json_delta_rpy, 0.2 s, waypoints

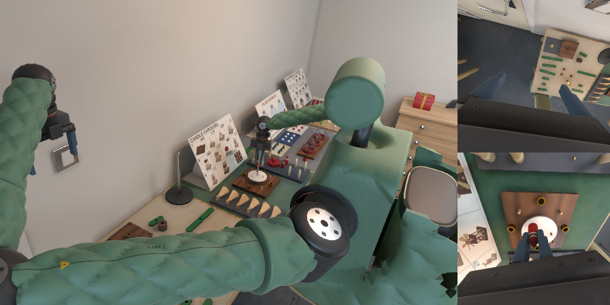R 589 -650 124, -5 17 -98, -97 -26 0, 17. L 742 362 575, 0 0 -100, 0 -100 0, 110. Base. Camera -8 764 1051, 42 -75 -50, -85 -52 6

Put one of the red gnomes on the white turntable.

{"right": {"position": {"x": -4.5, "y": 11.3, "z": -16.0}, "rotation": {"roll": -0.2, "pitch": -0.2, "yaw": 0.5}, "grip": 0.00}, "left": {"position": {"x": -0.4, "y": 0.1, "z": -0.1}, "rotation": {"roll": 0.0, "pitch": -0.1, "yaw": 0.0}}, "base": {"forward": 0.2, "left": 0.5, "turn_left": 0.0}}
